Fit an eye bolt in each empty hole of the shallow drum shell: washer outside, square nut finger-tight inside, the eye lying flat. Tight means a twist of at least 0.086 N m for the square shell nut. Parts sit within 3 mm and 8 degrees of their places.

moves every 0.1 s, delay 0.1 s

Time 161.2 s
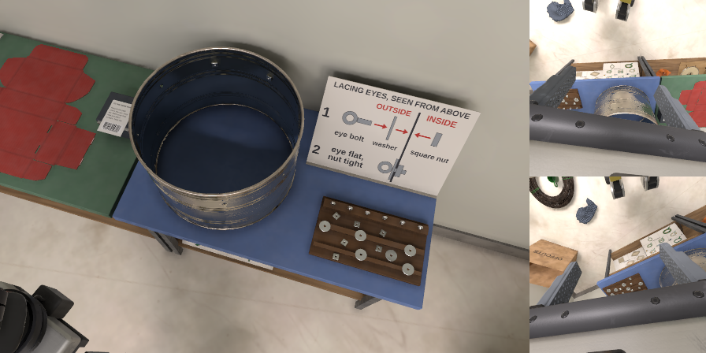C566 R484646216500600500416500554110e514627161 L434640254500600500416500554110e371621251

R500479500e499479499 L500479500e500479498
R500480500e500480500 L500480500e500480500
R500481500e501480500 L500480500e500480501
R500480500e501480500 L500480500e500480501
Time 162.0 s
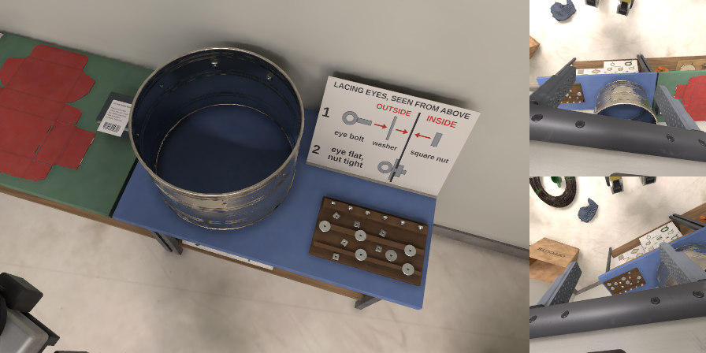C566 R484627216500600500416500554110e514607161 L434621254500600500416500554110e371601251

R500484500e502481498 L500485500e497480502
R500489500e502485498 L500489500e498485501
R500494500e500492499 L500494500e499492500
hold
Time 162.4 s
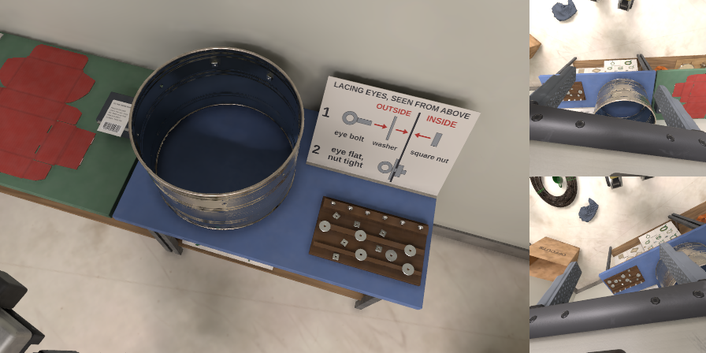C566 R484621216500600500416500554110e515601160 L434615254500600500416500554110e370595251

L500499500
hold
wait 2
R500501501
R501503505500501500500
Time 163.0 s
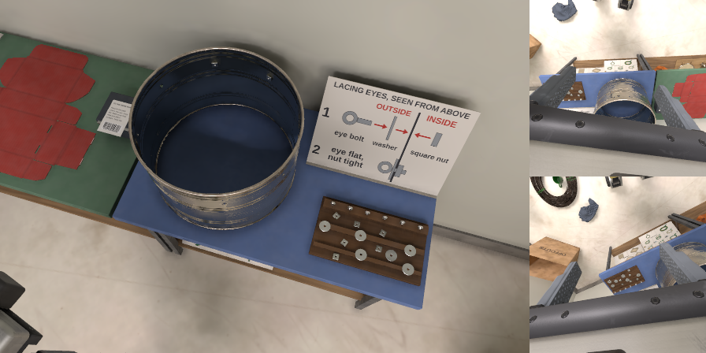C566 R484621216500600500416500554110e515601160 L434615254500600500416500554110e370595251

R504508513
R507515522499502499500
R509522530499504499500e508505523
R510530536499504499500e511509528
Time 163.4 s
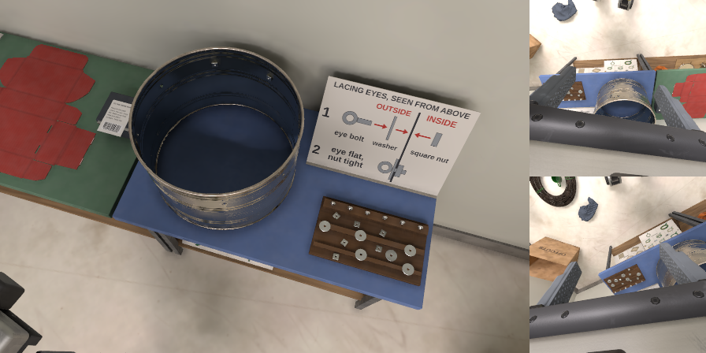C566 R486625221500600499417501556110e516601164 L434615254500600500416500554110e370595251

R511537540499504499500e511511532
R511544543499503498500e511514535
R510551544500503498500e512519537
R508557543500502498500e512523538
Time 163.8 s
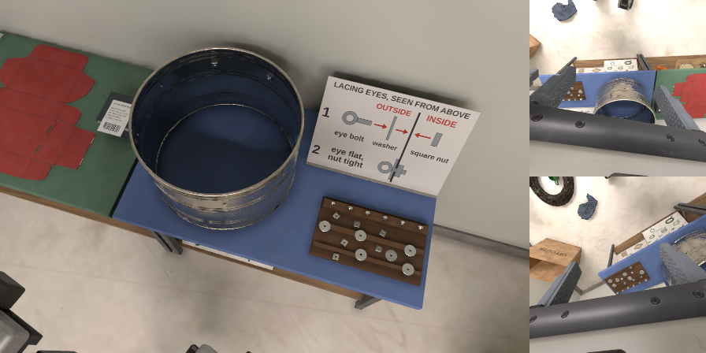C566 R491641239502600497421504561110e521606178 L434615254500600500416500554110e370594251

R505561541e511527538
R501564537501499499500e510530537
R497565532501498500500e509532534
R494562526502497501500e507533530
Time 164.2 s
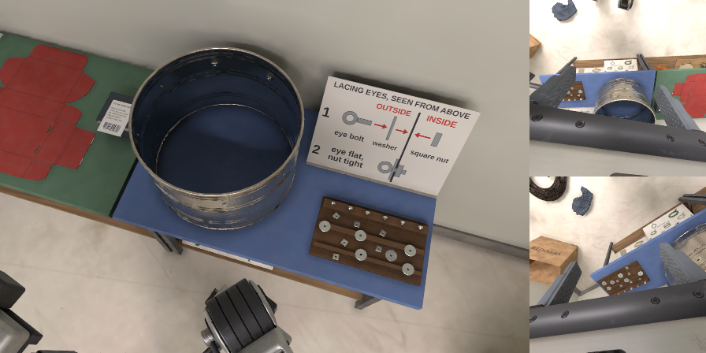C566 R494667256504600496421506562110e526618195 L434615254500600500416500554110e371595251

R491558521502496501500e506533526
R488552516502496502500e504532522
R487545512502497502500e502528518
R488536508502497502500e502523513
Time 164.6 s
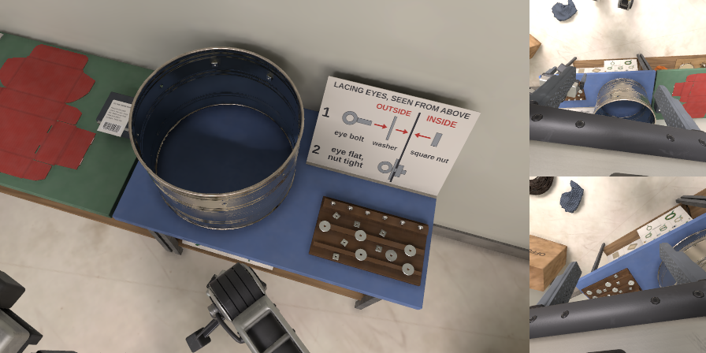C566 R490693266503600498418503557110e528632207 L434615254500600500416500554110e370595251

R490526505501498502500e501517509
R494516503501499501500e501511505
R498507501501499501500
hold
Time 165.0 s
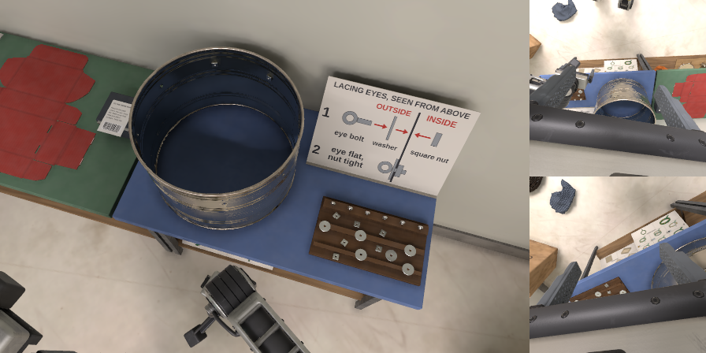C566 R486706269500600500416500555110e528640212 L434615254500600500416500554110e370595251

R500500500500500500500
hold
R500500500
B500500497
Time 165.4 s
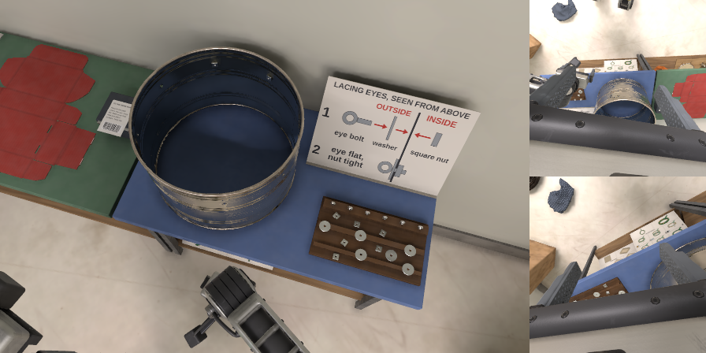C566 R485706269500600500416500555110e529640212 L434615254500600500416500554110e370594251

B500500488
B500500476
B500500465
R501500499 B500500454
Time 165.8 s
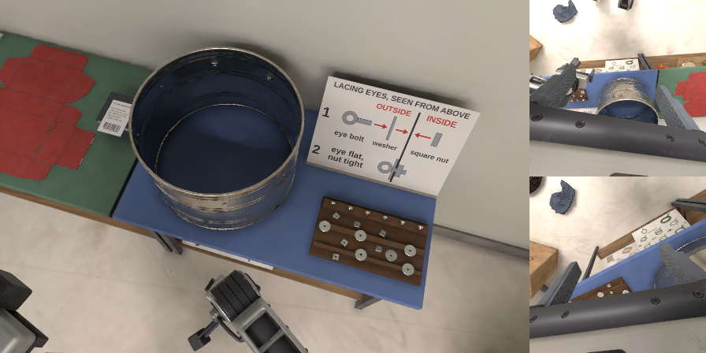C566 R488706266500600500418500558110e530640208 L436615254500600500418500557110e373594253

L501500500 B500500445
B500500437
B500500431
B500500427
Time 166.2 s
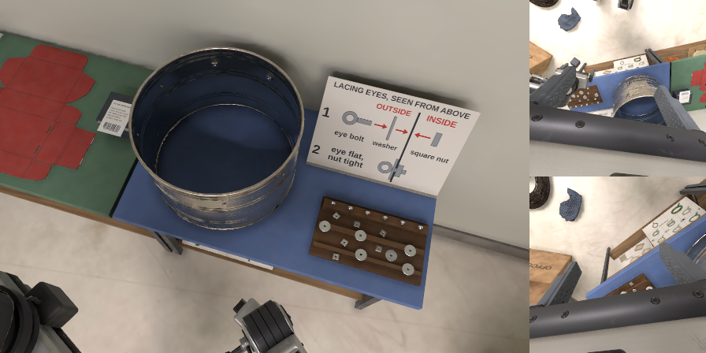C566 R501706254500600500429500570110e532640190 L447615250500600500429500570110e385594260

L500500499 B500500425
B500500424
B500500425
B500500429
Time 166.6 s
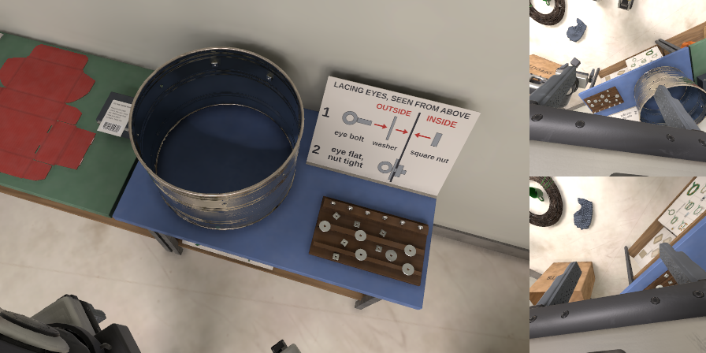C566 R515706234500600500447500585110e530640164 L462615243500600500446500584110e403594267

R500500500 B500500434
B500500441
B500500449
B500500459
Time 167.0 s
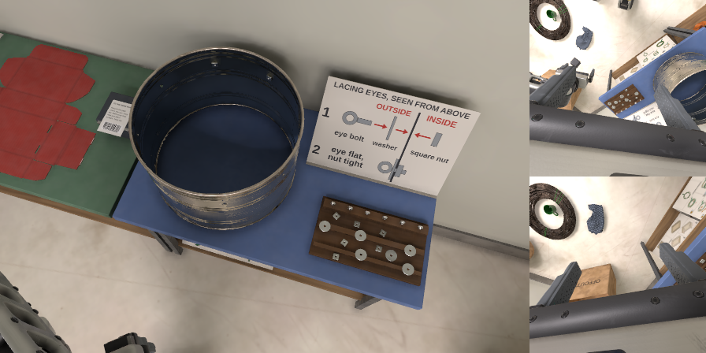C566 R523706214500600500465500594110e524640143 L472615233500600500465500594110e420594269

B500500470
B500500481
R500500501 L499500501
B505500504
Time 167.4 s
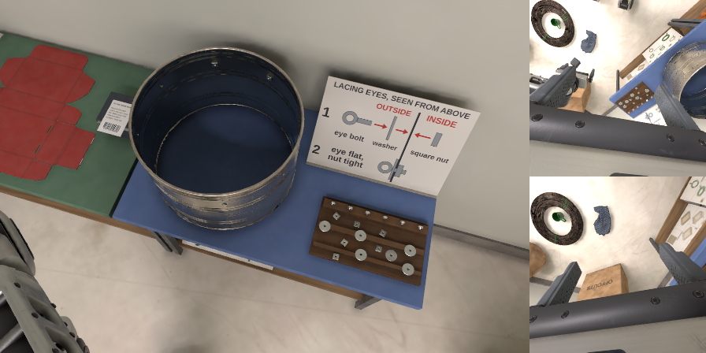C566 R525706204500600500475500597110e519640133 L477615228500600500474500597110e429594269

B514500513
B524500521
R502501502 B534501530
B543502538
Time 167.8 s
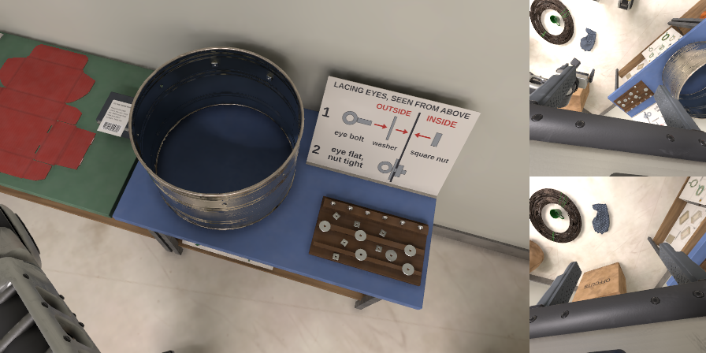C566 R530706209500600500471500596110e526640138 L480615231500600500471500596110e431594270

L501500502 B550502544
B556502549
L501500501 B560503554
B564504558
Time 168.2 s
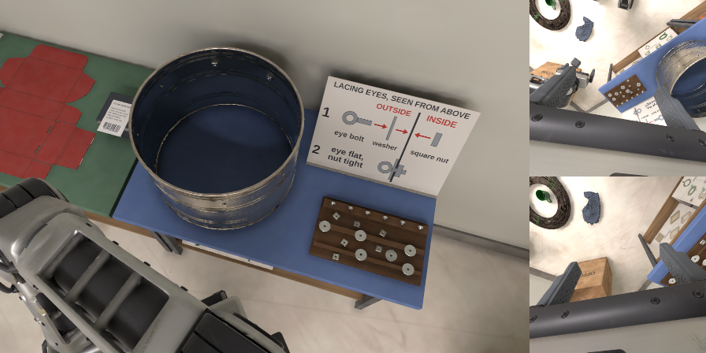C566 R548706234500600500457500590110e559640167 L496615248500600500457500590110e442594280

B566504560
B567504560
B566503559
B564503557
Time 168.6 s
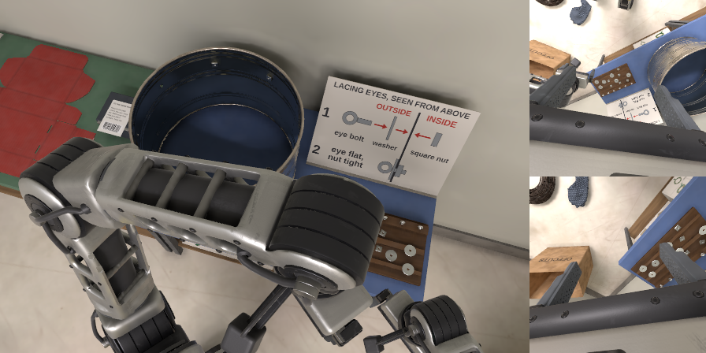C566 R565706266500600500441500581110e588640202 L511615271500600500441500581110e452595292

B560503554
B554503549
B547502543
B540501536
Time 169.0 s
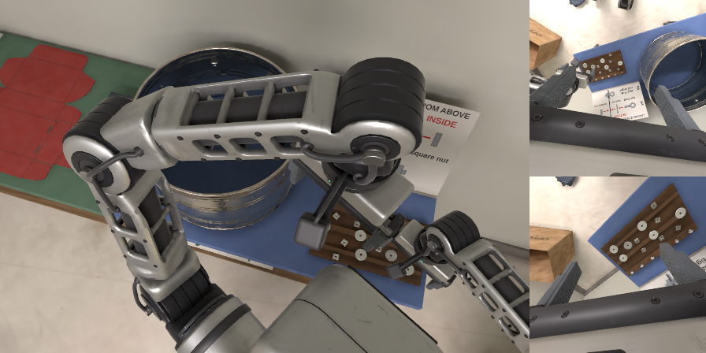C566 R574706297500600500429500570110e607640235 L521615293500600499429500570110e459595304

B532501529
B523501520
B513500511
R500499498 L499500498
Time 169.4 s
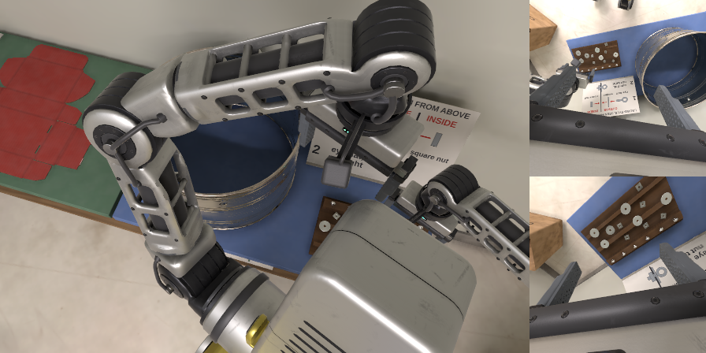C566 R577706312500600500424500565110e612640249 L524615304500600499424500565110e461595309

hold
hold
hold
hold
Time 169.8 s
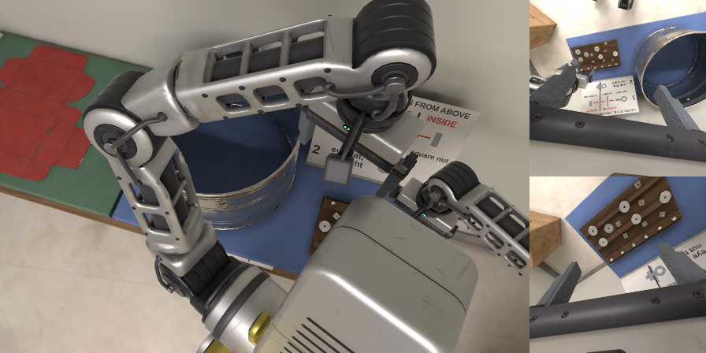C566 R577706312500600500423500564110e613640250 L524615304500600500423500564110e461594309

hold
hold
hold
R497506506499505500460 L500507504501495499460e496503506
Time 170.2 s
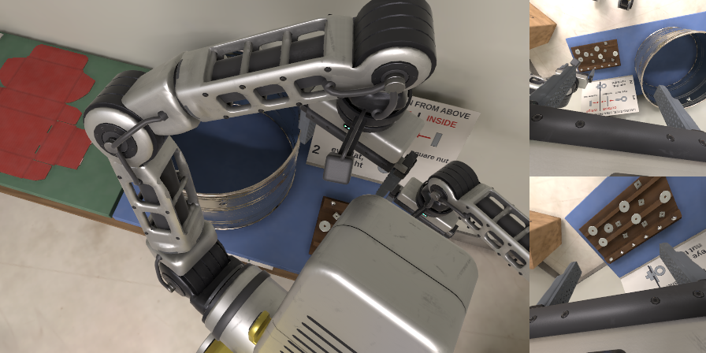C566 R577706312500600500423500564110e613640250 L524615304500600500423500564110e461595309

R493514512498512500460 L499515509502489498460e492507514
R487525521497520501460 L497527518502481497460e487512523
R481534529497527501460 L497537524503474496472e483518529
R476540533497532499460 L497544528504469495500e483524533
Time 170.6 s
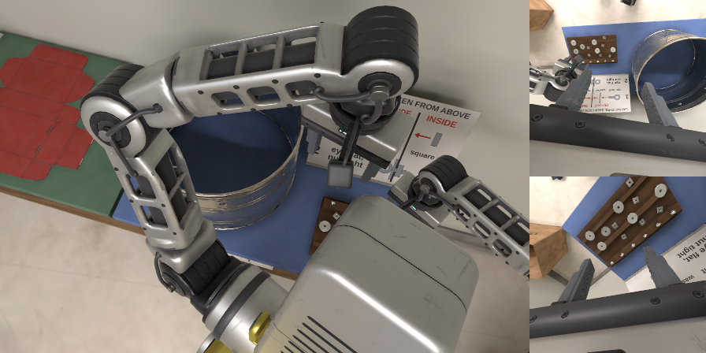C566 R574712317499600498436501577065e609643257 L524622308502600502414501550065e458597315

R473542534498535498486 L496548529504467493500e483529536
R469542534500536498500 L495549530504466492500e481528530
R466540533502535498500 L496548530503465492500e482528525
R465538530503533498500 L496548530502465491500e483529522
